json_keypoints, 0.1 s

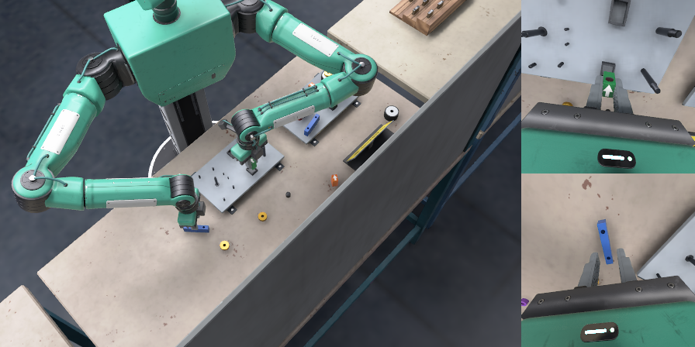R 503 -192 928, 1 1 -100, -84 54 0, 28. L 419 52 948, 1 0 -100, -28 96 0, 17. Camera 1210 -255 2420, -44 19 -88, 48 87 -6
{"right": {"points": [502.6, -193.5, 1047.6, 523.6, -205.4, 927.6, 483.0, -179.2, 927.7]}, "left": {"points": [418.0, 52.4, 1068.0, 413.6, 69.7, 947.9, 423.8, 34.6, 948.0]}}

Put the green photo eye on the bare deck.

{"right": {"points": [502.7, -193.5, 1047.6, 523.6, -205.4, 927.6, 483.1, -179.2, 927.6]}, "left": {"points": [418.1, 51.3, 1064.1, 416.0, 61.0, 944.1, 421.7, 41.3, 944.1]}}
